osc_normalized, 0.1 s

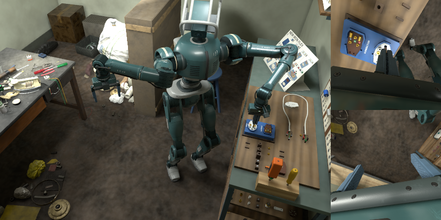R 163 -571 345, 0 0 -100, 0 100 0, 110. L 425 197 127, 2 -1 -100, -48 -88 0, 2. Base. Camera 1252 -659 1253, -68 25 -69, 35 94 0

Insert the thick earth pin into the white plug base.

[0.000, 0.000, 0.000, 0.000, 0.000, 0.000, -1.00, -0.003, 0.000, -0.028, 0.000, 0.000, 0.000, 0.99, 0.000, 0.000, 0.000]
